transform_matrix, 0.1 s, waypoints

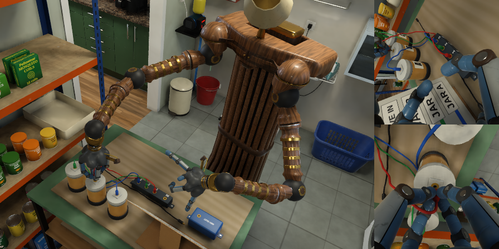R 892 -176 193, 8 -4 -100, 96 -27 9, 7, tips 0 -15 179, 13 0 179, 1 12 180, -13 -1 180. L 636 105 213, 18 -79 -59, -98 -12 -14, 28, tips 0 24 163, 146 0 157, 0 -24 163, -146 0 158. Base. Camera 1339 731 1364, -58 -50 -65, -71 69 11
right matrix: 0.276 0.958 0.081 0.892 0.961 -0.273 -0.040 -0.176 -0.017 0.089 -0.996 0.193; gripper: 0.007; thumb: 0.000 -0.015 0.179; index: 0.013 0.000 0.179; middle: 0.001 0.012 0.180; ring: -0.013 -0.001 0.180
left matrix: -0.038 -0.983 0.182 0.636 -0.602 -0.122 -0.789 0.105 0.797 -0.139 -0.587 0.213; gripper: 0.028; thumb: 0.000 0.024 0.163; index: 0.146 0.000 0.157; middle: 0.000 -0.024 0.163; ring: -0.146 0.000 0.158
base: 0.000 0.000 0.000

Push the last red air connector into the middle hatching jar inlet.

right matrix: 0.276 0.958 0.082 0.892 0.961 -0.274 -0.041 -0.176 -0.017 0.090 -0.996 0.187; gripper: 0.000; thumb: 0.001 0.006 0.166; index: -0.015 -0.003 0.161; middle: 0.002 -0.015 0.161; ring: 0.017 -0.002 0.160
left matrix: -0.037 -0.983 0.181 0.636 -0.603 -0.122 -0.788 0.105 0.797 -0.139 -0.588 0.213; index: 0.147 0.000 0.156; middle: 0.000 -0.025 0.163
base: 0.000 0.001 0.000
